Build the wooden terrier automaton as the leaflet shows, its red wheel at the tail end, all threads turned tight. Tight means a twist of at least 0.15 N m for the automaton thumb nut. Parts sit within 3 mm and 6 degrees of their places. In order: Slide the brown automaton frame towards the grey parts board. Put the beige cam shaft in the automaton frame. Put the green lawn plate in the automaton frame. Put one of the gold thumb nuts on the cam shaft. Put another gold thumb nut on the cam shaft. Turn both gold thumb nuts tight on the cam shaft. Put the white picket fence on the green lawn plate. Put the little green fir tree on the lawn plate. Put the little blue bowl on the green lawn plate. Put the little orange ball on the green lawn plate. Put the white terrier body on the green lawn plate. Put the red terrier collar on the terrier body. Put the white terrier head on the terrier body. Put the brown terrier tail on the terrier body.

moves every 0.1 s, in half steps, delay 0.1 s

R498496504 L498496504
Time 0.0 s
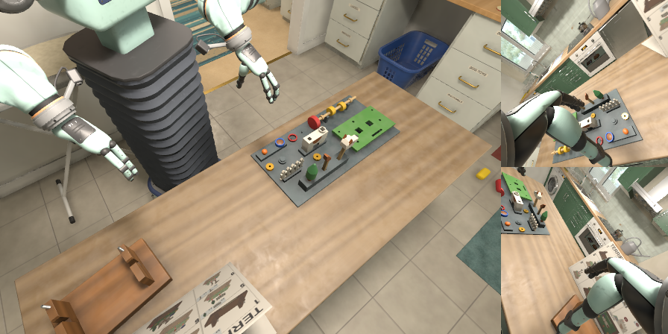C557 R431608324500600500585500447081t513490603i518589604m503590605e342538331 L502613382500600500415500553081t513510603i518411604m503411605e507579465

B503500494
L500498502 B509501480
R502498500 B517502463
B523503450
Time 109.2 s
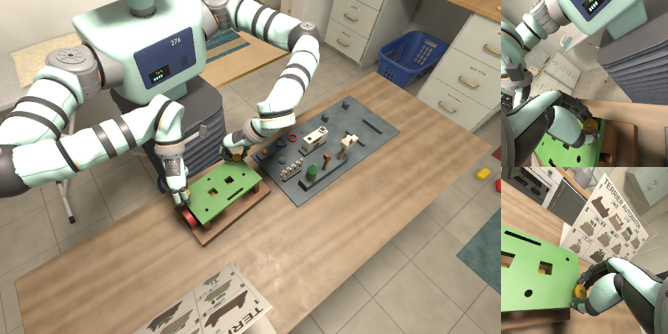C557 R458647327500600500515500401022t511522604i520556605m505557605e391595311 L489647355500600500600500510022t515479605i520445605m505443605e537603423

R498498504500412500500m500502499 L498498504500412498500t499503500i500496500e533470551
R496496502500406498500m500502499 L498496504500406500500i500497500m500498500
R496496502500404498500i500501500 L498496504498406502500t499501500i500498500
R498498502500404498500t501499500i500502500m500501500 L498496504498406502500i500498500
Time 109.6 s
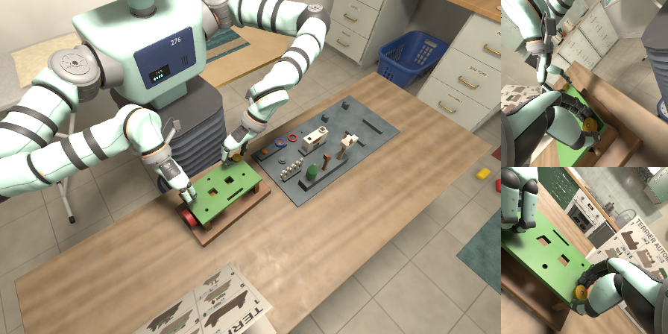C557 R457647328499600501575501434027t511519604i520558605m505560604e371604314 L488647355501600500570499571028t514481605i520441605m505440605e542593433

R500498500500404498500 L500496502498404500500t499500500
R500496500500404498500t501499500m500500501e461508514 L500498502500404500500t499500500
R500496500502404498500 L498498502500406500500
R500496500502406498500 L498496500498406500500
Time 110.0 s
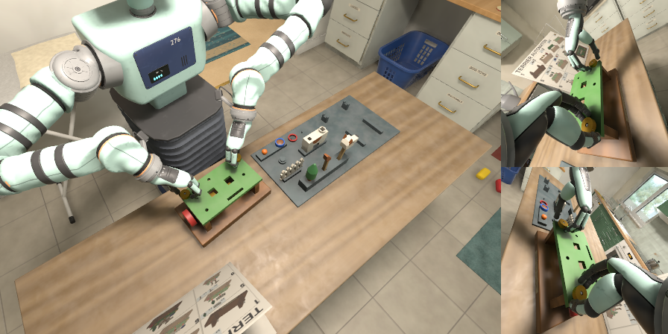C557 R457647327499600500600501503029t512519604i520560605m505560605e362606317 L488647355500600501505499600029t513482605i520440605m505440605e538580430

R500496500502406498500 L500496500498404498500
R500496502502406500500 L500496502500404498500
R500496502500406500500 L500496502500404498500
R500496504500404500500 L500496502500404498500
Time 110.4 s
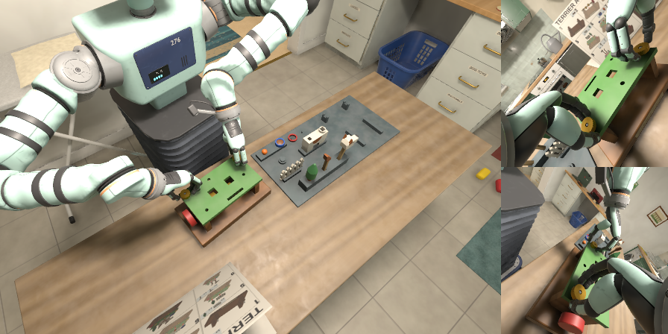C557 R457647327500600500573500568029t512519604i520560605m505560605e370612314 L488647355498600500436499577029t513482605i520440605m505440605e525571418

R500496504500404500500 L500496502502404498500
R502496504500406502500 L500496504502406498500
R502496504500430502500 L500494504502430496500
R502496504498470502500 L500494504502470496500
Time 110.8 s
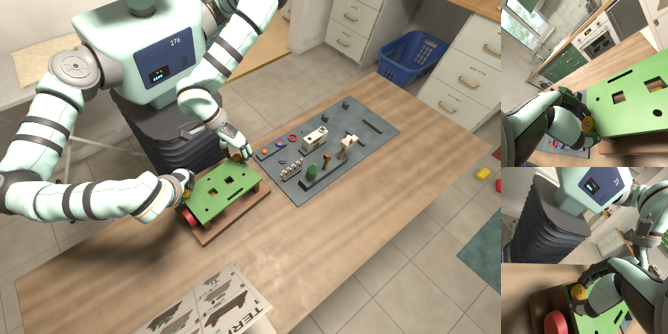C557 R457647327501600501516499599029t512519604i520560605m505560605e385613312 L488647355499600499402500522029t513482605i520440605m505440605e506563409

R500496504498494502500 L498496504500494498500
hold
Rm500499500 Lt500499500m500501500
R498498502t500505500i500495500m500495500 Lt500494500i500504500m500505500
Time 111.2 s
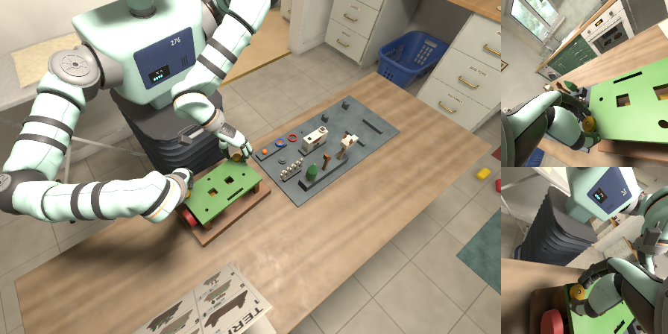C557 R457646327500600500513500599029t512519604i520560605m505560605e386613312 L488647355500600499402500519029t513481605i520440605m505440605e505563408

R498498504500498500500 L500498502500498500500
Ri500495500m500496500 Li500504500m500504500
Rt501504499i500499499m500498499 L500496504t500499499i500499500m500501499
Rt502515496i499494498m500494497 Lt500491497i500503499m500505498
R500496504500502500500t502521493i499492497m500491496 L498496504500502500500t501481494i499508498m499510496
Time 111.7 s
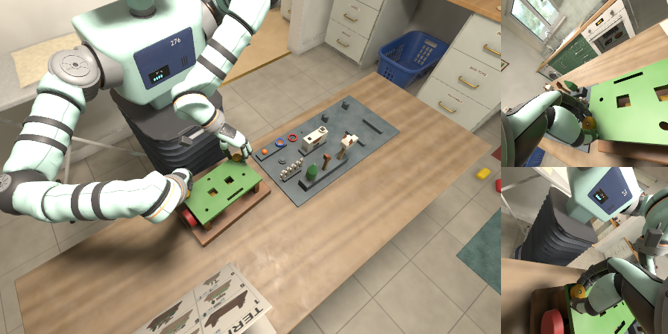C557 R457647327500600500512500599021t513522604i520555605m505554605e386613312 L488647355500600499402500518021t513477604i520443605m505443605e505563408

R500496504500530500500t502525491i499490497m499490496 L498496504500530500500t503473489i498513496m499514494
R499496506498570500500t503527489i499489497m499488495 L500496504500570500500t502480492i499510497m499512495
R499496508498594500500 L501496506500594500500i499510497m500513495
R501496506500602500500t503526490m500487495 L501496506500602500500t501480492
